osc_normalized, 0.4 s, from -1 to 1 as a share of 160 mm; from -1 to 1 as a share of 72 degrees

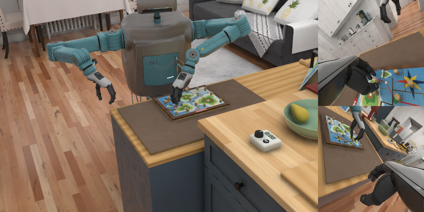R 500 -330 119, 0 0 -100, 71 71 0, 50, tips 15 14 124, 24 79 125, 7 80 125. L 516 4 66, 3 -13 -99, -77 63 -11, 18, tips 15 -30 124, 24 -63 125, 6 -63 126. Base. Camera 2191 -370 968, -87 15 -48, 20 98 -6

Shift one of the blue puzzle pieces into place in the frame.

[0.000, 0.000, 0.000, 0.000, 0.000, 0.000, -0.05, 0.000, 0.000, 0.000, 0.000, 0.000, 0.000, 0.000, 0.000, 0.000, 0.000, -0.013, -0.109, 0.000, 0.000, 0.000, 0.62, 0.000, 0.000, 0.000, 0.000, 0.000, 0.000, 0.000, 0.000, 0.000, 0.000, 0.000, 0.000]
